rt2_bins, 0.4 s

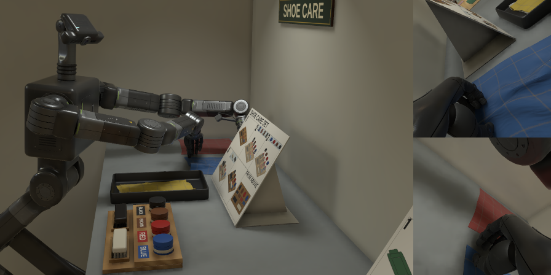R 413 334 18, -2 20 -98, -9 98 20, 13, tips 16 34 124, 21 62 125, 4 62 126, -13 63 121, -28 65 109. L 641 244 15, 1 -2 -100, -25 97 -2, 33, tips 15 -23 124, 21 -70 125, 4 -71 125, -13 -71 122, -27 -73 110. Base. Camera 633 -1601 602, -7 96 -25, 100 8 0

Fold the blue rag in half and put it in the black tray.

0 128 127 133 125 127 130 167 128 115 128 128 137 128 128 137 128 128 136 128 128 136 128 128 129 128 128 128 128 191 127 121 127 128 132 128 128 130 128 128 132 128 128 132 128 128 128 128
